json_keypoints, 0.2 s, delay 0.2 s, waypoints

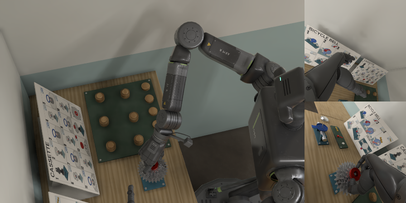R 430 -15 133, 0 0 -100, 63 78 0, 23, tips 18 20 108, 17 72 108, 6 45 63, -10 43 56, -22 42 51. L 553 217 415, 34 -88 -34, -80 -46 39, 96, tips 15 12 123, 21 -106 124, 4 -106 125, -13 -107 122, -28 -104 102. Base. Camera 468 662 1703, -2 -52 -85, -100 2 1
{"right": {"points": [430.5, -15.6, 252.9, 416.8, -32.1, 132.9, 444.0, 1.3, 133.0], "thumb": [18.0, 20.4, 107.9], "index": [16.6, 72.4, 107.8], "middle": [6.2, 44.6, 63.0], "ring": [-10.0, 42.8, 55.9], "little": [-22.0, 41.6, 51.0]}, "left": {"points": [512.7, 322.8, 455.6, 506.6, 190.9, 437.5, 599.3, 243.8, 392.1], "thumb": [15.0, 12.0, 123.1], "index": [21.1, -105.6, 124.2], "middle": [4.0, -106.2, 125.3], "ring": [-12.6, -106.9, 121.5], "little": [-28.2, -104.4, 102.2]}, "base": [0.0, 0.0, 0.000]}

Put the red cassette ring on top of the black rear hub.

{"right": {"points": [432.5, -17.4, 250.9, 411.2, -18.7, 131.0, 453.5, -16.2, 130.9], "thumb": [17.5, 20.5, 107.9], "index": [17.5, 69.2, 107.8], "middle": [6.2, 44.6, 62.9], "ring": [-9.8, 43.0, 56.0], "little": [-21.2, 41.7, 51.8]}, "left": {"points": [512.9, 322.6, 455.8, 506.8, 190.6, 437.8, 599.5, 243.5, 392.4]}, "base": [0.2, 0.0, 0.000]}
